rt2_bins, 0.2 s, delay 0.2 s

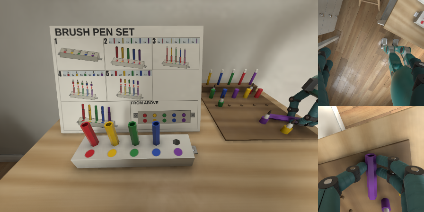R 263 -555 23, 4 -3 -100, -80 60 -5, 14, tips 0 -15 145, 12 16 146, -12 16 146. L 313 358 418, 0 -1 -100, 1 -100 1, 126, tips 0 75 145, 12 -74 147, -12 -74 147. Base. Head -24 37. Camera 188 -35 279, 73 -33 -60, -41 -91 0

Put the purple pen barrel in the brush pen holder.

0 128 130 145 126 130 121 255 128 128 128 128 128 128 128 128 128 128 128 128 128 128 128 0 128 128 128 128 128 128 128 128 128 128 128 128 128 128
